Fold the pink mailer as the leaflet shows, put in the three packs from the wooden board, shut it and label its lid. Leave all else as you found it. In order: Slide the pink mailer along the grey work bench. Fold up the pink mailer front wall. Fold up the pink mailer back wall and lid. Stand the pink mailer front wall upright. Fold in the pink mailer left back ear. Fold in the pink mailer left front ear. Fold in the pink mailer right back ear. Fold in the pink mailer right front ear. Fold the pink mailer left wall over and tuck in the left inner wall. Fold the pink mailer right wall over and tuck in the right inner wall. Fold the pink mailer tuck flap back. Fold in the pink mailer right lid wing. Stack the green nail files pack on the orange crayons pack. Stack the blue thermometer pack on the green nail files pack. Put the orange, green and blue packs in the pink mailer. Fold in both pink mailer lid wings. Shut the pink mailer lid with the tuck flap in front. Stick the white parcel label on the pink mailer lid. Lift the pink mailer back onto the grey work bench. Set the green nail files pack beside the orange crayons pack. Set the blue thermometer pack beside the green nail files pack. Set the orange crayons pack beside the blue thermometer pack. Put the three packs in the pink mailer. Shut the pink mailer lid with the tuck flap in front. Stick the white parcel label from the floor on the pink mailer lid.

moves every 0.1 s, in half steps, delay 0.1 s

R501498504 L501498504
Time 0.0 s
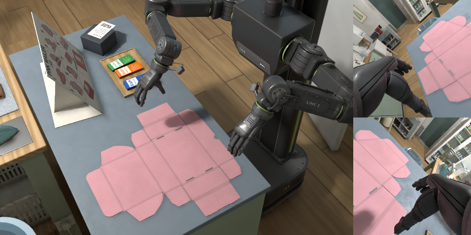C548 R464773520500600500418500443081t513490603i518589604m503590605r489590602l476588586e468734609 L538756451500600500582500558081t513510603i518411604m503410605r489410602l476412586e628738464

R501494504 L501494504
R501484502e499486498 L501482504e497484499
R501468502e499470498 L499466503e497466499
R501450502e499452498 L499450503e497450499
R501438504e502442499 L501436504e496442500
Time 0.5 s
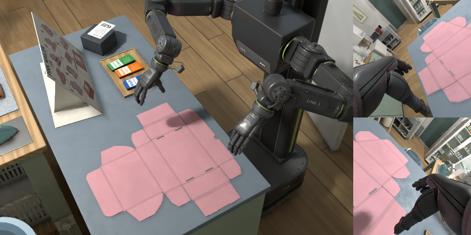C548 R464770520500600500418500443081t513490603i518589604m503590605r489590602l476588586e468729608 L538752451500600500582500558081t513510603i518411604m503410605r489410602l476412586e628734464

R500434504e502444499 L501434504e495444498
R500440504e502446499 L501440504e496446500
R499448503e499452498 L499448503e496452500
R501448502e499452498 L501448502e497450499
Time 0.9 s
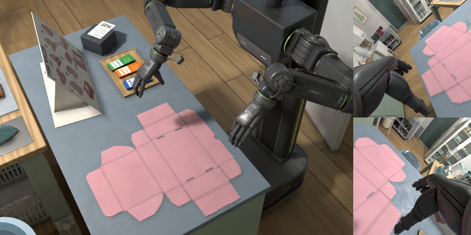C548 R464760520500600500418500443081t513490603i518589604m503590605r489590602l476588586e469720609 L538742451500600500582500557081t513510603i518411604m503410605r489410602l476412586e628724464

R501446502e499450498 L501446502e497448499
R501444504e499446498 L501444504e497446499
R501446504e500446500 L501444504e497444499
R501448504e500448500 L501448504e500444500
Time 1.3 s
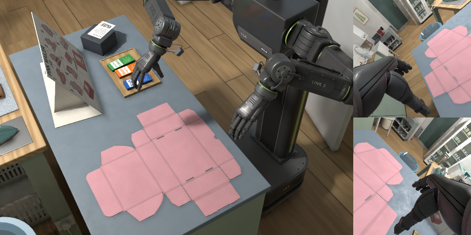C548 R464751520500600500418500443081t513490603i518589604m503590605r489590602l476588586e469711608 L538733451500600500582500558081t513510603i518411604m503410605r489410602l476412586e628715464

R501458504e499454498 L500458504e502450499
Re499470498 L500474504e500466500
R499488503
hold
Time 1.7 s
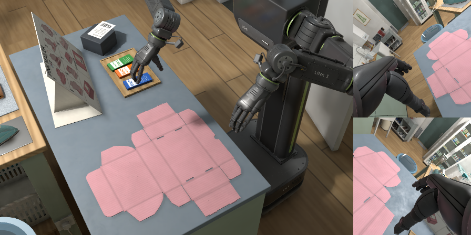C548 R464744520500600500418500443081t513490603i518589604m503590605r489590602l476588586e469705609 L538727451500600500582500558081t513510603i518411604m503410605r489410602l476412586e628709464

L501496502
R501498504
hold
R501498504
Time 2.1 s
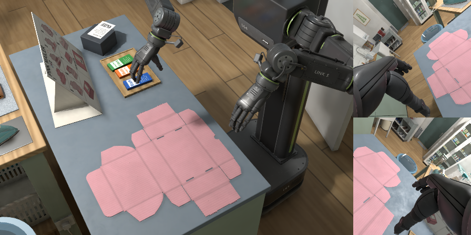C548 R464744520500600500418500443081t513490603i518589604m503590605r489590602l476588586e469705609 L538726451500600500582500558081t513510603i518411604m503410605r489410602l476412586e628709464

B499502499
B496510497
B490522495
B484534491
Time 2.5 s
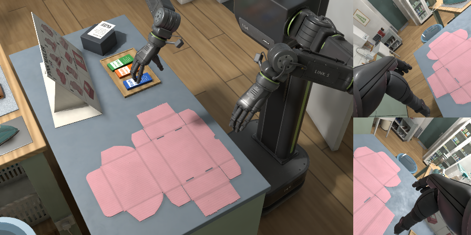C548 R466745519501600500418501443081t513490603i518589604m503590605r489590602l476588586e473705607 L540726450501600500582499557081t513510603i518411604m503410605r489410602l476412586e632709461

B480544488
B478551487
B476555486
B476555486
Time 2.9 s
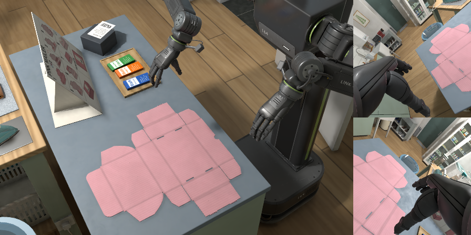C548 R485744511500600500416500446081t513490603i518589604m503590605r489590602l476588586e494705599 L556726439500600500584500554081t513510603i518411604m503410605r489410602l476412586e647709447

B477551486
B480545488
B484536491
B489524494
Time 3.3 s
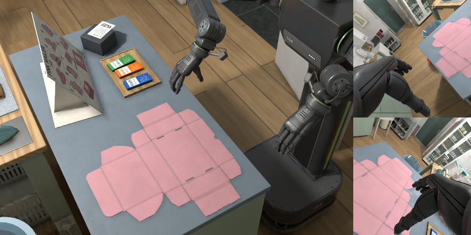C548 R501744503500600500414500450081t513490603i518589604m503590605r489590602l476588586e512705592 L570726428500600500586500551081t513510603i518411604m503410605r489410602l476412586e659709434

B495511497
hold
hold
hold
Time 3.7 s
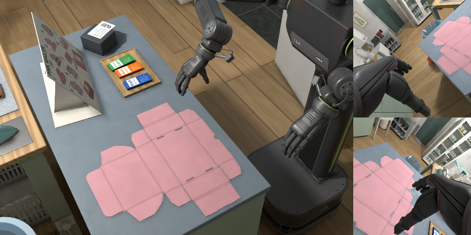C548 R501745503500600500413500450081t513490603i518589604m503590605r489590602l476588586e515705591 L570726428500600500587500550081t513510603i518411604m503410605r489410602l476412586e661709432

hold
hold
hold
hold
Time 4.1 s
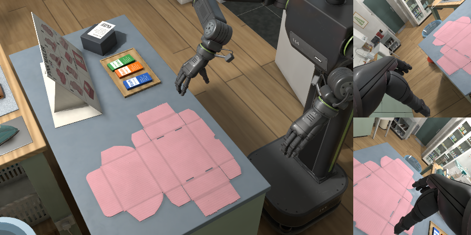C548 R503744502500600500413500450081t513490603i518589604m503590605r489590602l476588586e515705590 L571726427500600500587500550081t513510603i518411604m503410605r489410602l476412586e662709432

hold
hold
R506502500496502495500
R517506493492504486500e499504498
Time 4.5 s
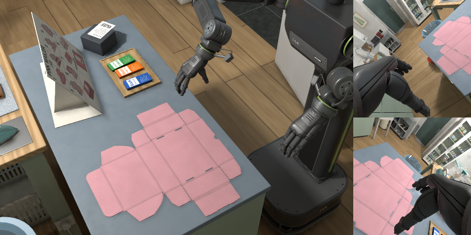C548 R502744502501600500413500450081t513490603i518589604m503590605r489590602l476588586e515705590 L571726427500600500587500550081t513510603i518411604m503410605r489410602l476412586e662709432

R527512485485508472500e499506503
R538518477476514454500e499506503
R550518468469522437500e498512501
R561510459463530420500e498512505
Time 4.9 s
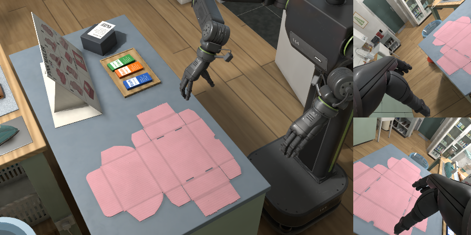C548 R509747498523596487412515456081t513490603i518589604m503590605r489590602l476588586e515706590 L571726427500600500587500550081t513510603i518411604m503410605r489410602l476412586e662709432

R568496450456542403500e497518503
R566476442452554388500e497520508
R554454436450566371500e496526506
R531430430449578357500e496526506
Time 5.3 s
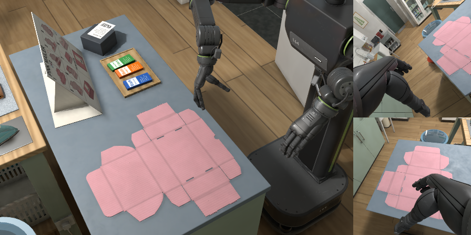C548 R520745488560568457420551468081t513490603i518589604m503590605r489590602l476588586e515708591 L571726427500600500587500550081t513510603i518411604m503410605r489410602l476412586e662709432

R495410431451588341500e497524508
R450398438453598329500e497526508
R399398451457604317500e497528508
R349414471460608308500e497534510
